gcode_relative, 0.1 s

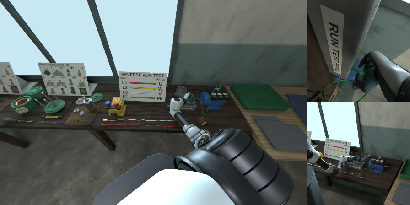R 349 -633 885, -54 -77 -35, 83 -56 -3, 8, tips 17 31 106, 18 64 108, 7 44 73, -10 42 63, -22 40 57. Base. Head -33 49. Camera 58 -47 1526, 55 -35 -76, -54 -84 0

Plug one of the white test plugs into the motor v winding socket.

G91 G1 X2.6 Y4.1 Z3.1
